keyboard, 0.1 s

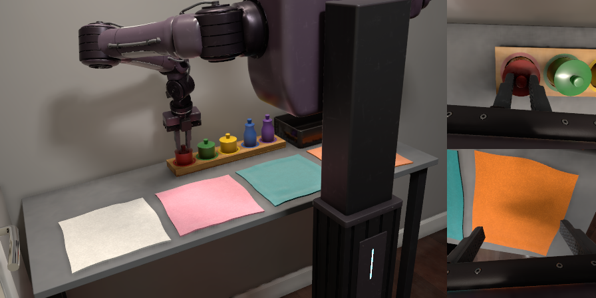R 400 492 1344, -5 100 -2, 77 5 64, 110. L -167 559 1307, -8 98 19, 92 0 38, 22. Base. Camera 646, -3 41 91, 100 7 0

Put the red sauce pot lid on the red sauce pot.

L> z11
